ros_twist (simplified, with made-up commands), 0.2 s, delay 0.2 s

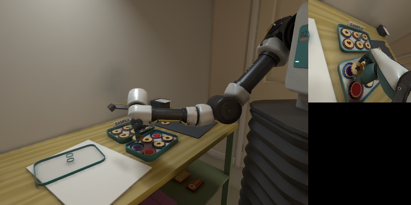R 559 -244 67, -1 -1 -100, 10 -99 1, 29, tips 14 17 124, 15 76 125, 6 45 66, -10 41 59, -21 41 53. Base. Camera 453 455 411, 4 -97 -26, -100 -3 -3

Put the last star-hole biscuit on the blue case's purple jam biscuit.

twist: {linear: {x: -0.001, y: -0.001, z: -0.006}, angular: {x: 0.00, y: 0.00, z: 0.00}}
gripper: {position: 0.014}
thumb: {thumb_x: 0.000, thumb_y: 0.000, thumb_z: 0.000}
index: {index_x: 0.000, index_y: 0.000, index_z: 0.000}
middle: {middle_x: 0.000, middle_y: 0.000, middle_z: 0.000}
ring: {ring_x: 0.000, ring_y: 0.000, ring_z: 0.000}
little: {little_x: 0.000, little_y: 0.000, little_z: 0.000}
cmd_vel: {linear: {x: 0.000, y: 0.000}, angular: {z: 0.00}}
